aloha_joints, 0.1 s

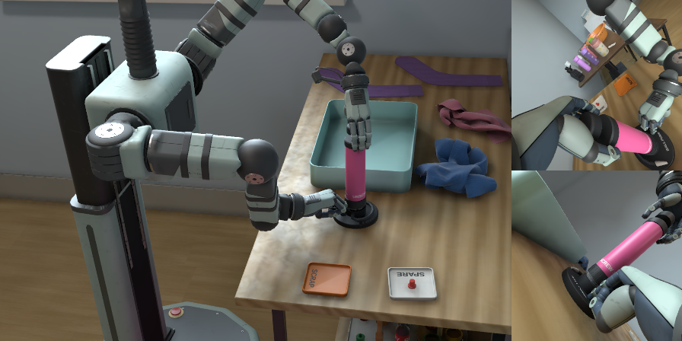R joints 90 -10 23 100 -49 74 -76, 473 104 17, 55 32 -77, 67 38 64, 0, tips 18 37 67, 14 43 105, 5 37 62, -9 34 56. L joints 144 30 26 104 6 -31 -70, 502 128 222, 0 0 -100, -39 92 0, 59, tips 12 -3 104, 18 -75 105, 4 -75 105, -10 -75 102. Torso joints 670. Base. Camera 831 -1401 1158, -30 79 -54, 95 31 -7
[2.507, 0.519, 0.453, 1.817, 0.097, -0.546, -1.229, 0.74, 0.012, -0.003, 0.104, 0.018, -0.075, 0.105, 0.004, -0.075, 0.105, -0.010, -0.075, 0.102, 1.576, -0.167, 0.410, 1.746, -0.861, 1.287, -1.323, 0.00, 0.018, 0.037, 0.067, 0.014, 0.043, 0.105, 0.005, 0.037, 0.062, -0.009, 0.034, 0.056, 0.670, 0.000, 0.000, 0.000]

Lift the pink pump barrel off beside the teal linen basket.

[2.394, 0.448, 0.437, 1.593, -0.055, -0.927, -1.546, 0.74, 0.012, -0.003, 0.104, 0.018, -0.075, 0.105, 0.004, -0.075, 0.105, -0.010, -0.075, 0.102, 1.562, -0.162, 0.413, 1.737, -0.845, 1.277, -1.322, 0.00, 0.018, 0.037, 0.068, 0.015, 0.038, 0.103, 0.005, 0.037, 0.062, -0.009, 0.034, 0.055, 0.669, 0.000, 0.000, 0.000]
